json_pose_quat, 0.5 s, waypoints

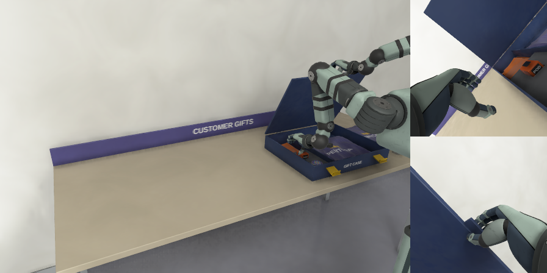R 621 -137 469, 69 -1 -73, 72 -2 69, 21, tips 12 23 105, 18 56 105, 3 56 105, -11 56 102. L 475 171 163, 49 -4 -87, -87 7 -49, 58, tips 12 -4 104, 17 -75 106, 3 -74 106, -10 -75 102. Base. Camera -594 1126 813, 84 -37 -40, -41 -91 -1
{"right": {"position": [0.621, -0.137, 0.469], "rotation": [0.261, 0.664, 0.649, 0.263], "gripper": 0.021, "thumb": [0.012, 0.023, 0.105], "index": [0.018, 0.056, 0.105], "middle": [0.003, 0.056, 0.105], "ring": [-0.011, 0.056, 0.102]}, "left": {"position": [0.475, 0.171, 0.163], "rotation": [0.171, -0.655, 0.711, -0.189], "gripper": 0.058, "thumb": [0.012, -0.004, 0.104], "index": [0.017, -0.075, 0.106], "middle": [0.003, -0.074, 0.106], "ring": [-0.010, -0.075, 0.102]}, "base": [0.000, 0.000, 0.000]}

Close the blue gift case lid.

{"right": {"position": [0.650, -0.110, 0.469], "rotation": [0.259, 0.661, 0.652, 0.264], "gripper": 0.020, "thumb": [0.012, 0.025, 0.105], "ring": [-0.010, 0.056, 0.102]}, "left": {"thumb": [0.012, -0.003, 0.104]}, "base": [-0.027, -0.024, -0.002]}
